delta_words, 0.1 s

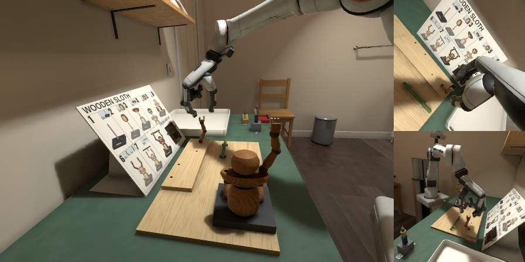R 10 194 754, 13 99 10, -99 14 -6, 49, tips 21 31 176, 34 101 178, 9 101 178, -14 57 94, -30 55 85. Camera 360, -2 35 94, 100 6 0

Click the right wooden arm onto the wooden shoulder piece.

R down 20 near 1 tipaway 1 close 10t500505500i500494499m500495500r500500500l500500500
